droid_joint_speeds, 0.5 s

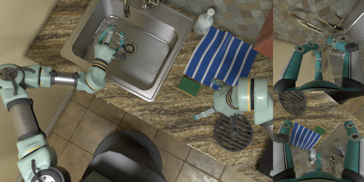R joints 112 28 -93 91 -111 120 113, 505 -130 312, 0 0 -100, 0 100 0, 142, tips 0 -82 147, 71 41 147, -71 41 147. L joints 80 61 -108 121 5 -87 -171, 615 341 214, 98 16 -8, 9 -81 -58, 28, tips 0 38 146, 6 -4 143, -18 -10 147. Torso joints 467. Camera 318 73 1042, 13 8 -99, 47 -88 -1

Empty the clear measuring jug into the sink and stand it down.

[0.00, 0.00, 0.00, 0.00, 0.00, 0.00, 0.00, 0.00, 0.000, 0.000, 0.000, 0.000, 0.000, 0.000, 0.000, 0.000, 0.000, 0.11, 0.28, 0.00, -0.11, -0.12, 0.62, 0.34, 0.91, 0.000, 0.000, 0.000, 0.000, 0.000, 0.000, 0.000, 0.000, 0.000, 0.000]
